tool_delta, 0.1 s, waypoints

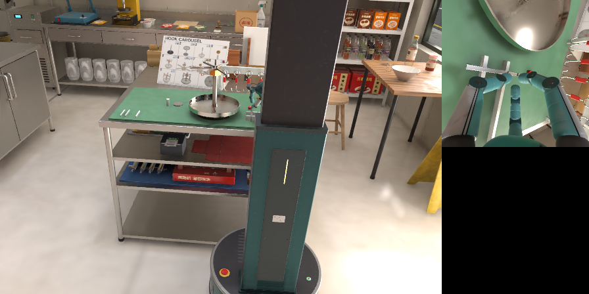R 193 672 1649, -35 81 48, 33 -37 87, 15, tips 0 -16 151, 13 8 151, -13 8 150. Base. Camera 1558, 2 49 87, 100 -4 0

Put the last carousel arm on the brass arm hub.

R500496503500477545508t500497501i504503502m496502502 B500500500
